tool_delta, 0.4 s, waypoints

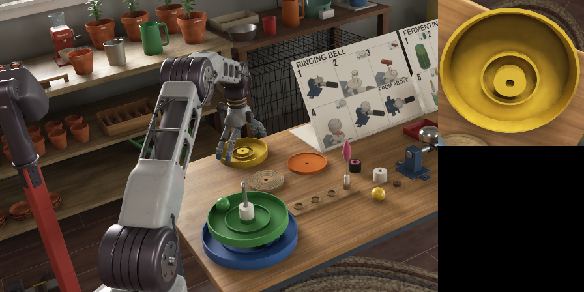R -21 808 1466, 0 100 0, 65 0 76, 126, tips 18 -94 133, 18 94 134, -18 93 134, -18 -94 134. Base. Camera 835, -6 48 88, 99 12 0

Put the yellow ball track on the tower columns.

R500500515t500509507i500492506m500493505r500508506
